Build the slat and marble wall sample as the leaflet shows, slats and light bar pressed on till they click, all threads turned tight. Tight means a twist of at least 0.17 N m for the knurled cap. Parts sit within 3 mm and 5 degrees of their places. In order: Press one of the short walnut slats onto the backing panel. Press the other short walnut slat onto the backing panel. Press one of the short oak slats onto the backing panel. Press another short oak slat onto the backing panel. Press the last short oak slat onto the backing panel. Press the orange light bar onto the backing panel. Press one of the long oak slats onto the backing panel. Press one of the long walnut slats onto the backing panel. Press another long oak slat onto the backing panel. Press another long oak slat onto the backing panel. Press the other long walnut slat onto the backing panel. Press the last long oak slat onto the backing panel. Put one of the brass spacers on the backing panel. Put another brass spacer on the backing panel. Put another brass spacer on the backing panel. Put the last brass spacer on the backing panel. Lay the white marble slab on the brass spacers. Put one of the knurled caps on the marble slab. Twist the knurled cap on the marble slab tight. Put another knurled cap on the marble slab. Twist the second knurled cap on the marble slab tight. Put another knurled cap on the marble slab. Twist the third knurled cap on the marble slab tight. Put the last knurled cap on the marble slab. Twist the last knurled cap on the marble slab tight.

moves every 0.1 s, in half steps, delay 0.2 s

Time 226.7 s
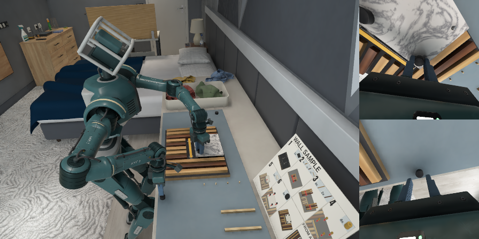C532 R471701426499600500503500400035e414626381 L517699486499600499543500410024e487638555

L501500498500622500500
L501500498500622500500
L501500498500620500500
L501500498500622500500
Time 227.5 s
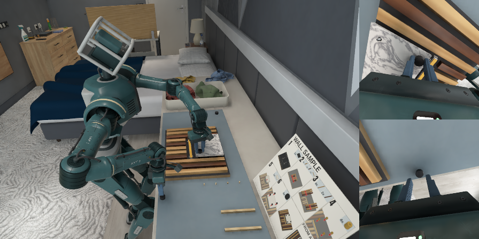C532 R471701426499600500503500400035e414626381 L517699486499600500402499478024e488636555

L498500499500622500500
L498500499499622502500
L498500499499622502500
L498500499500622500500
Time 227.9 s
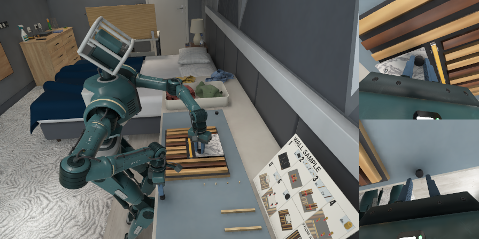C532 R471701426499600500503500400035e414626381 L517699486500600500422500562024e488636555

L498500499500622500500
L498500499500620500500
L498500499500620500500
L498500499500622500500
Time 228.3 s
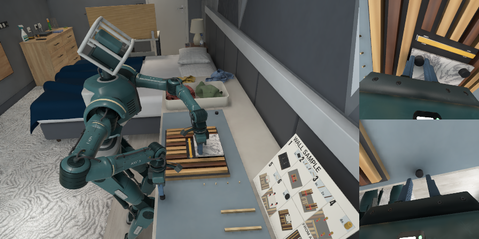C532 R471701426499600500503500400035e414626381 L517699486499600499500501600024e488635555

L499500502500614500500
L499500502500572500500
L499500502500528500500
hold
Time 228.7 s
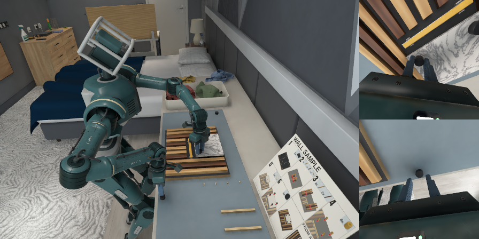C532 R471701426499600500503500400035e414626381 L517699486499600499577501564024e488635555

hold
L499500502500498500510
L499500502500498500508
hold
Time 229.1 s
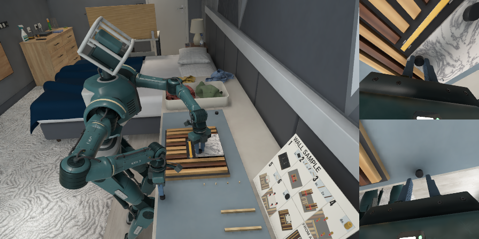C532 R471701426499600500503500400035e414626381 L517699486499600499584501554024e488635555

hold
L503500500500492500500
L500500500500452500500
L500500500500410500500
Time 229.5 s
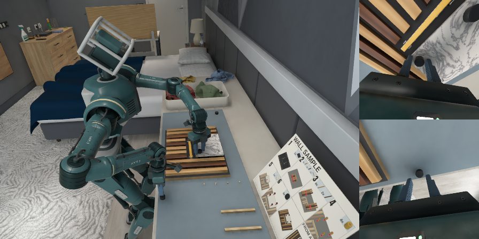C532 R471701426499600500503500400035e414626381 L517699486499600499584501554034e488635555

L500500500500390500500
L500500500500388500500
L500500500500386500500e499510502
L500500500500386500500
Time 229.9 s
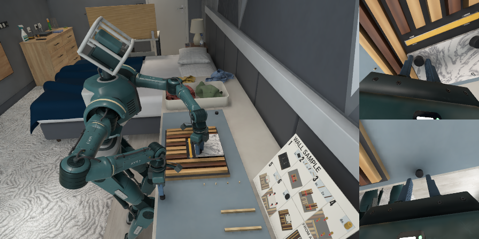C532 R471701426499600500503500400035e414626381 L517699486499600499544501590032e488635555

L502502501500386500500
L500500500500388500500
L500500500500388500500
L500500500500386500500
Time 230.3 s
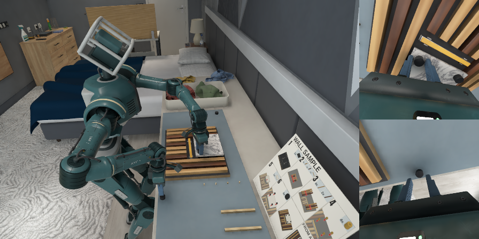C532 R471701426499600500503500400035e415626381 L517699486499600499462500592032e488636555

L500500500500386500500
L500500500500386500500
L500500500500386500500
L500500500500386500500
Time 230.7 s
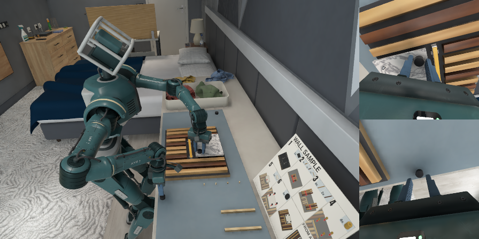C532 R471701426499600500503500400035e415626381 L517699486499600500406499534032e488637555

L500500500500386500500
L500500500500386500500
L500500500500386500500
L500500500500388500500
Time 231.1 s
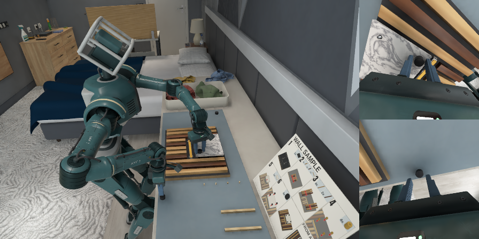C532 R471701426499600500503500400035e415626381 L517699486499600499412499452032e487637555

L500500500500386500500
L500500500500386500500
L500500500500386500500
L500500500500394500468
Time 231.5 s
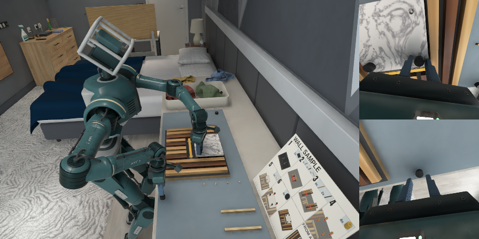C532 R471701426499600500503500400035e415626381 L517699486499600499476499403032e487638555

L500500500500432500500
hold
hold
hold
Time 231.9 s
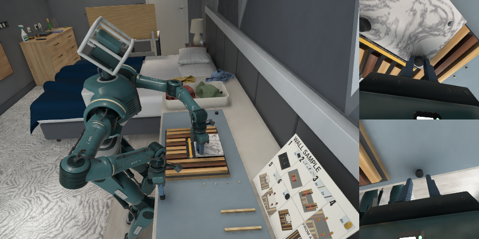C532 R471701426499600500503500400035e415626381 L517699486499600499545499411024e487639556

hold
L500500500500544500500
L500500500500588500500
L500500500501606498500
L500500500501608498500
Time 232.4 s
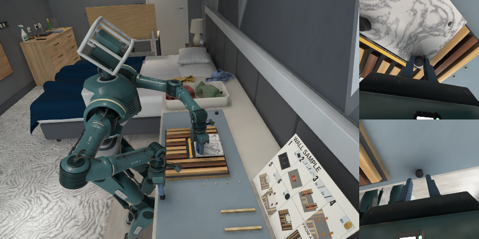C532 R471701426499600500503500400035e415626381 L517699486499600499535499406024e487638556

L500500500500610500500
L500500500500608500500
L500500500500608500500
L500500500500608500500
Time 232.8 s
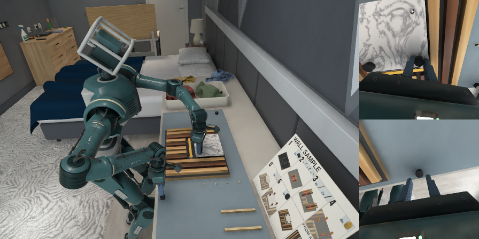C532 R471701426499600500503500400035e415626381 L517699486499600499458499409024e488638555

L500500500500608500500
L500500500500608500500
L500500500500608500500
L500500500500610500500
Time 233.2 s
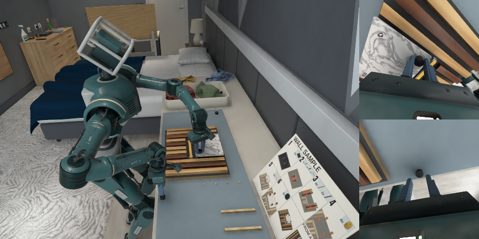C532 R471701426499600500503500400035e415626381 L517699486499600499406499466024e488637555

L500500500500610500500
L500500500500608500500
L500500500500608500500
L500500500500608500500
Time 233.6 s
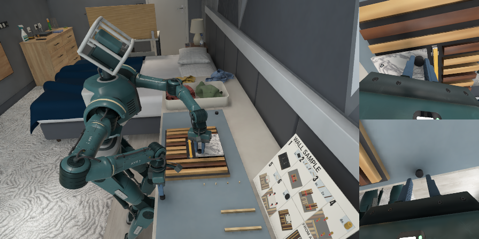C532 R471701426499600500503500400035e415626381 L517699486499600499410499545024e488636555

L500500500500608500500
L500500500500610500500
L500500500500610500500
L500500500500604500500
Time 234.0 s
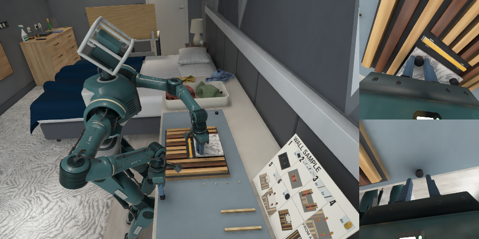C532 R471701426499600500503500400035e415626381 L517699486499600499468500595024e488636555

L500500500500574500500
L500500500500540500500
L500500500500516500500
hold
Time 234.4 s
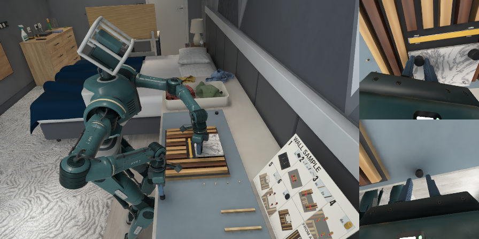C532 R471701426499600500503500400035e415626381 L517699486499600499536501593024e488635555

hold
L500500500500510500500
L500500500500520500500
L500500500500522500500
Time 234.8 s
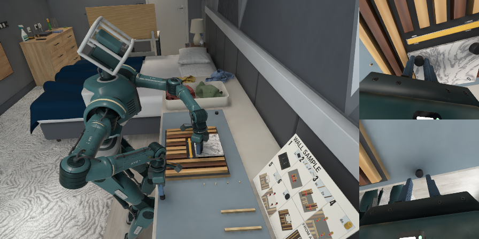C532 R471701426499600500503500400035e415626381 L517699486499600499543501590024e488635555

L500500500500520500500
L500502500500514500500
hold
hold
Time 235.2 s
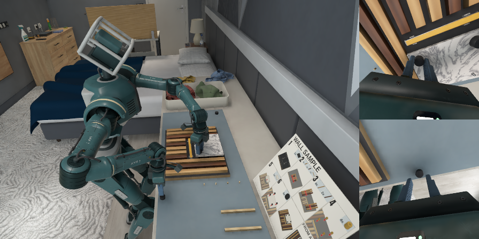C532 R471701426499600500503500400035e415626381 L517699486499600499554501584024e488635555

L499502502500502500510
hold
L500500500
hold
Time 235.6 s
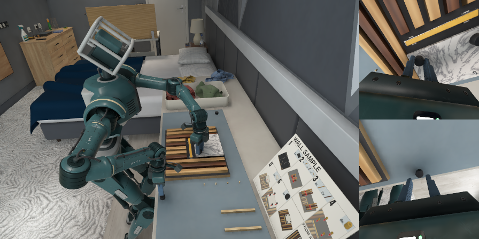C532 R471701426499600500503500400035e415626381 L517699486499600499556501583027e488635555

R500502500 L500496500
R501518498 L500476503500498500500
R501536498 L502456510500494500500
R500540500 L513458537500476500500
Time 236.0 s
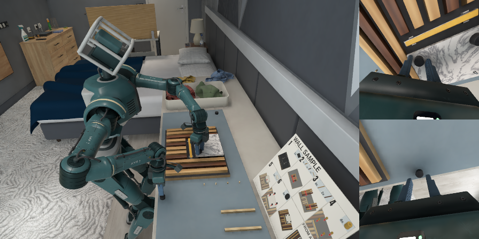C532 R471701426499600500503500400035e415626381 L517699486499600499557501582033e488635555

R499536502 L524474568500456500500
R500528500 L529486583500444500500
R500522500 L529490586500442500500
R500512500 L528494584500442500500
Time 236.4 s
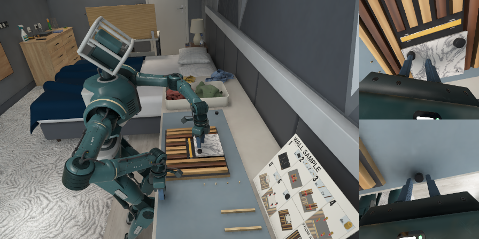C532 R471709426499600500503500400035e417627381 L520691494500600499542501591033e489631563

R500504500501500498465 L528496587499442502500
L529498589499442502500
L528500587502442501500
L528502587502442501500
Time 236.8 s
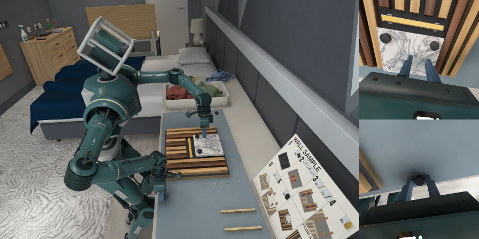C532 R471712426500600501503501400030e418627381 L526689512500600499499501600033e490630579

L528504587500442500500
L529506586500442500500
L529506586502442501500
L529508589502442501500
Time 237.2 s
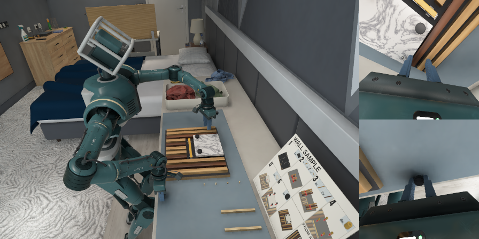C532 R471712426500600501503501400023e418627381 L532690531500600499457501590033e488630593

R500496500 L529510589500442500500
R503476503 L528510587500442500500
R512454510500498500500 L528510587500442500500
R533442529500492500500 L529510586501442498500
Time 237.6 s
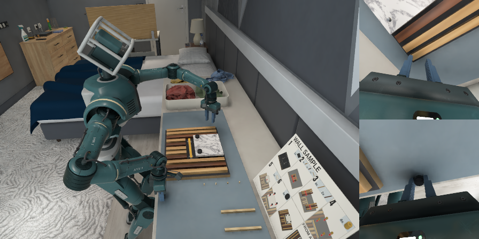C532 R471712426500600501503501400023e418627381 L538691550500600499423500564033e485630602

R556440548500488500500 L531512587501442498500
R573448563499486502500 L531516587500442500500
R579458571499484502500e616522521 L528516587500442500500
R584468575500482500500e619518534 L528516587500442500500
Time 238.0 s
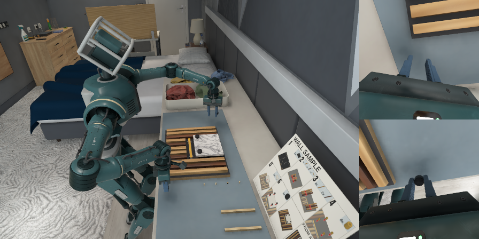C532 R477701432500600500508500400023e424629382 L545693568500600499403500525033e481632609

R588472573501482498500e612512541 L529516586500442500500
R585480573502482501500 L528516584500444500500
R588482576500480500500 L527516582501446498500
R587486577501480498500 L522512569501454498500
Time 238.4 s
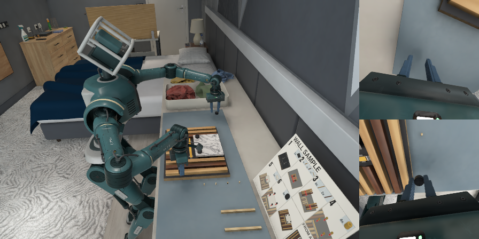C532 R495693447499600500521500402023e449633388 L551697587500600498402500482033e480634612

R587488577500482497500 L517510551502466501500
R588492576500482497500 L511506528500482500500
R589496574501482498500 L505502510501494498500
R589500574501482498500
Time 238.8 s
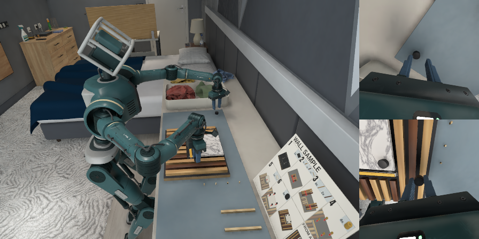C532 R514690463499600500535500406023e470635403 L555700602500600498414499450033e481636609

R585506573500482497500
R574514564500484497500
R560522549500488497500
R541528530501492498500
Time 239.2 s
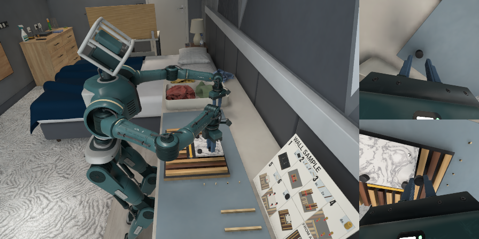C532 R532689479499600500547500412023e484636422 L556700603500600499415500447033e481636609

R523530517500496500500
R509520505
R503508500
hold
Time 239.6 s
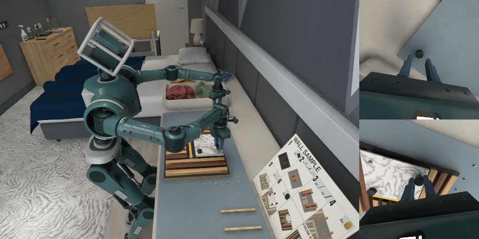C532 R542694487499600500553500415023e489638434 L556700603500600499415500448033e481636609

hold
hold
hold
hold
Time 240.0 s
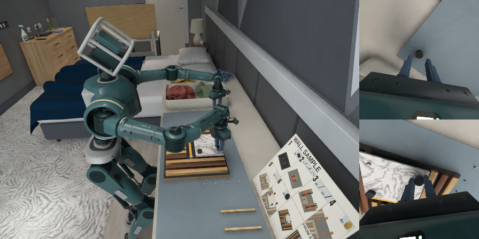C532 R542695487500600499553500415023e489639434 L556700603500600499415500448033e481636609

R498500499
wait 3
R501504498
R501508498
R500510500
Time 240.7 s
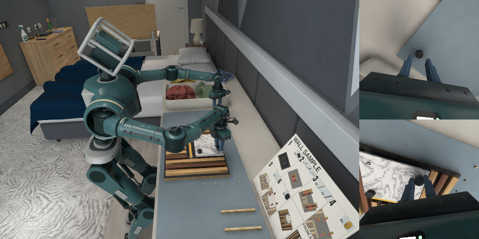C532 R542695487500600499553500415023e489639434 L556700603500600499415500448033e481636609

R500508503
R502510501
R500510500
R500508500
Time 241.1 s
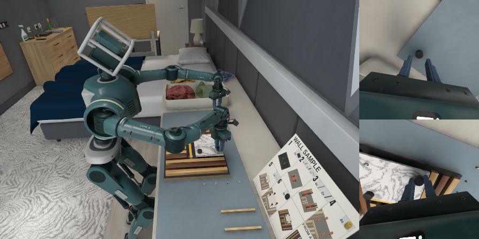C532 R542697487500600499553500415023e489639434 L556700603500600499415500448033e481636609

hold
hold
R501504498500548500500e500496500
R501504498498598499500
R501504498498618499500
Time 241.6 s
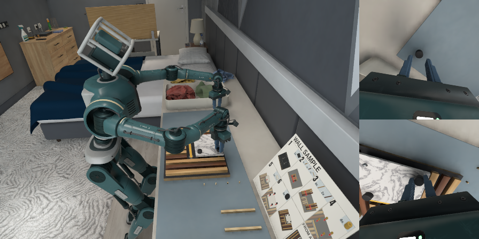C532 R542698487500600500553500415023e489640434 L556700603501600499415500448033e481636609

R501504498500620500500
R501504498500620500500e498504499
R500504500500622500500 L500500500
R500504500500622500500
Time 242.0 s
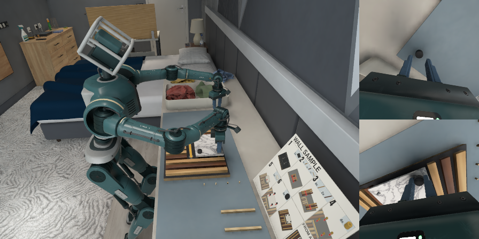C532 R542698487500600500478500402023e489641434 L556700603500600499415500448033e481636609

R500502500500622500500 L500500500
R500502500500620500500e500502500
R500502500500620500500
R501502498500620500500
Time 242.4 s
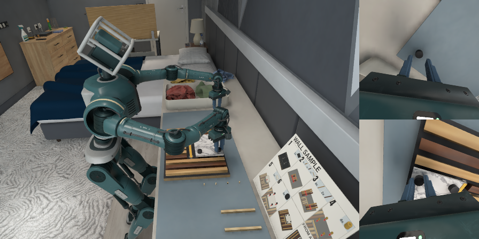C532 R542698487500600500410500456023e489642434 L556700603500600499415500448033e481636609

R501502498500620500500
R501502498500620500500
R501502498500620500500e500506503
R501502498500622500500
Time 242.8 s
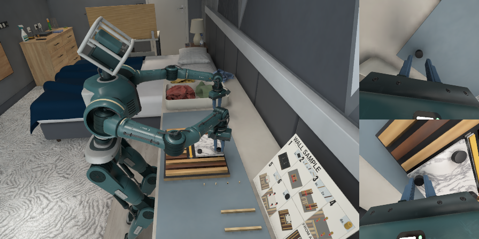C532 R542698487500600500409500542023e489644435 L556700603500600499415500448033e481636609

R501502498500622500500
R501502498500620500500e500508503
R501502498500620500500
R501502498500620500500
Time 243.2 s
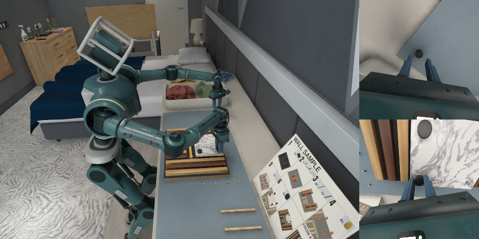C532 R542698487500600500475500597023e488646435 L556700603500600499415500448033e481636609

R501502498500620500500
R501502498500620500500e499506502
R503502497500620500500
R501502496500620500500
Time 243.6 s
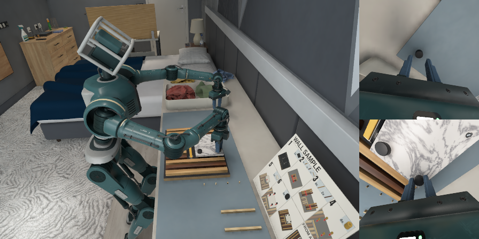C532 R542698487500600500559500581023e488648436 L556700603500600499415500448033e481636609

R501502496500622500500
R501502496500622500500e497510500
R501502496500614500510
R501502496499570502508
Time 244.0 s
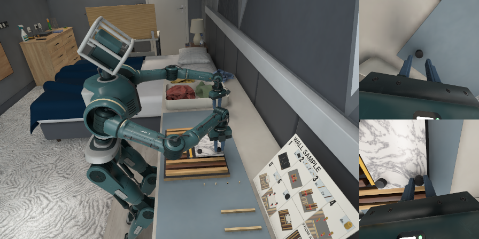C532 R542698488500600500600500506023e487650436 L556700603500600499415500448033e481636609

R500500500500526500500
R500498503
hold
hold
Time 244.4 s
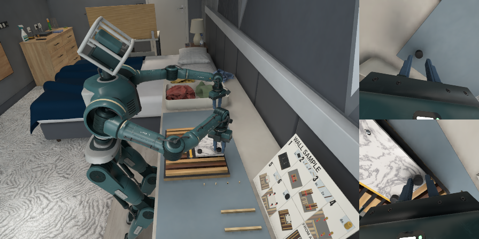C532 R542698487500600500588500453031e487651437 L556700603500600499415500448033e481636609

R500500500500450500500
R500500500500400500500
R500500500500382500500
R500500500500380500500e504482495
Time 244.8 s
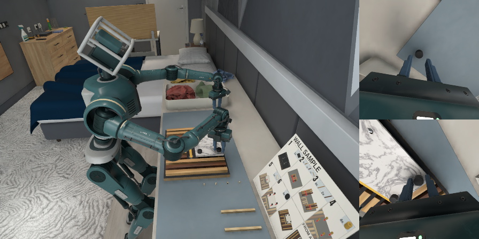C532 R542698487500600500594500465031e487651436 L556700603500600499415500448033e481636609

R500500500500380500500
R500498500500378500500
R499500502500380500500
R500500500500380500500
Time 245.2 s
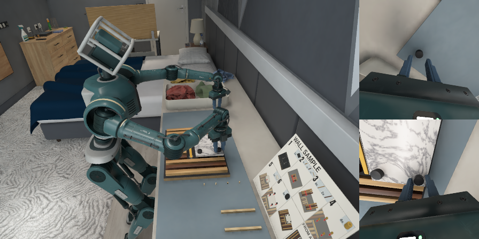C532 R542698487500600500586500550031e488648436 L556700603500600499415500448033e481636609

R500500500500380500500e504486498
R500500500500378500500
R500500500500378500500
R500500500500378500500
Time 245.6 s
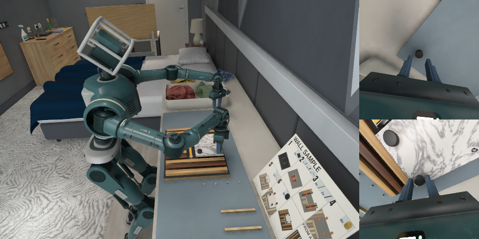C532 R542698487500600500516500599031e488646435 L556700603500600499415500448033e481636609

R500500500500380500500
R500500500500380500500e504488501
R500500500500380500500
R500500500500380500500
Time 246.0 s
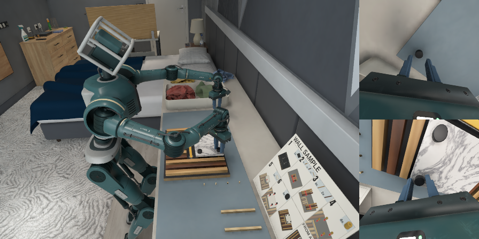C532 R542698487500600500433500574031e488645435 L556700603500600499415500448033e481636609

R499500502500378500500
R502500501500380500500e503486500
R502500501500380500500
R500500500500380500500
